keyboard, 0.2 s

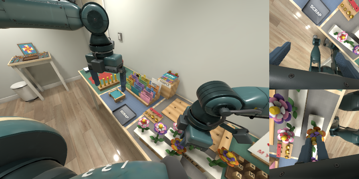R 178 344 141, 0 100 0, -35 0 -94, 13. L -99 209 294, 0 100 0, 94 0 -34, 110. Base. Camera 550, 0 62 79, 100 0 0

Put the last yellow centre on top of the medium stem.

R> a4 f7 s1 x13
